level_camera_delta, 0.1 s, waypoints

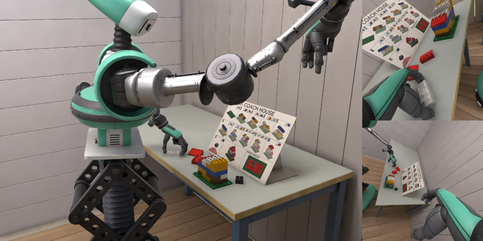R 361 140 946, 0 100 1, 7 -1 100, 77, tips 15 1 124, 24 93 125, 6 92 125, -10 40 66, -22 39 59. L -43 647 1574, 0 100 0, -98 0 20, 78, tips 15 0 125, 24 -92 125, 6 -93 125, -10 -40 66, -21 -39 59. Base. Camera 1426, 0 30 96, 100 1 0

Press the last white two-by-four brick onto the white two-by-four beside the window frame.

R500500500500500500501t500500500i500501500m500500500r500500500l501500499 L500500500500500500479t500489500i500512500m500512500r500500499l501500499 B500500500
